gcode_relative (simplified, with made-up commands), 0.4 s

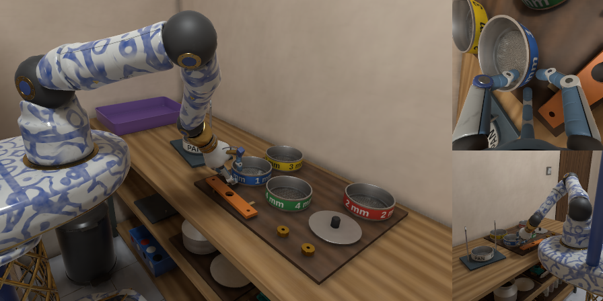R 504 -147 46, 58 -15 -80, -78 17 -60, 33, tips 0 -25 147, 21 12 146, -21 12 146. Base. Camera -156 -725 553, 66 61 -43, 69 -72 3

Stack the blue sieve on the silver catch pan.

G91 G1 X0.0 Y0.0 Z0.0 A0.0 B0.0 C0.0 S20.3
M100 (thumb) 0.0 6.7 0.0
M100 (index) -5.4 -3.3 0.1
M100 (middle) 5.1 -2.6 0.1
